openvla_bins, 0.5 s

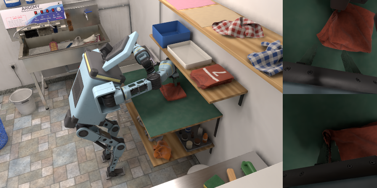R 285 -81 1941, 23 86 46, 28 40 -87, 8. L 136 -95 1888, 48 70 53, 24 47 -85, 66. Base. Camera 2092, -5 -77 -64

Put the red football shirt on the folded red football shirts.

129 128 127 139 123 130 14 135 129 133 129 125 132 164 128 128 128
